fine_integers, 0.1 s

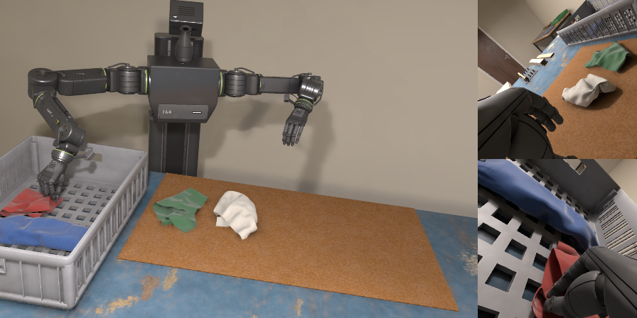R 530 -437 28, 0 0 -100, 81 -59 0, 0, tips 11 33 105, 14 42 105, 5 37 56, -9 35 50, -18 34 45. L 448 322 188, 13 -11 -99, -78 61 -17, 40, tips 13 -13 104, 18 -66 105, 3 -65 105, -11 -66 102, -23 -68 92. Base. Camera 1901 -265 807, -87 25 -41, 23 97 10
52992,-43660,2837,27996,14253,39,0,1138,3281,10510,1405,4245,10521,540,3667,5577,-873,3509,4979,-1787,3404,4538,44776,32233,18756,-13428,27488,-2378,3999,1266,-1290,10436,1797,-6558,10497,329,-6540,10532,-1071,-6627,10237,-2323,-6771,9183,0,0,0

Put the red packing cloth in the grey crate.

53066,-43616,3108,27997,14247,40,726,1236,2370,10410,1255,5500,10521,540,3664,6101,-823,3406,5294,-1741,3305,4745,44777,32249,18753,-13434,27494,-2390,4000,1275,-1298,10438,1784,-6511,10579,345,-6585,10515,-1013,-6654,10182,-2289,-6773,9195,-1,-3,0
